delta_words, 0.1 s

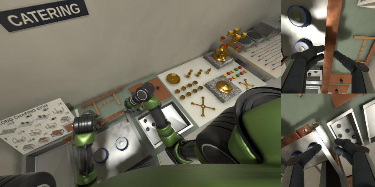R -41 663 277, 3 100 1, 99 -3 13, 31, tips 0 -25 145, 12 24 147, -12 24 146. L -276 705 209, 1 100 2, -49 -1 87, 18, tips 0 20 144, 12 -15 146, -12 -15 146. Base. Camera 930, 0 85 53, 100 0 0

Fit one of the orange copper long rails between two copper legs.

R near 1 open 1t500500500i500500500m500500500 L left 1 down 8 near 1 tipnear 1 close 15t500477490i500518492m500518492 B500500500
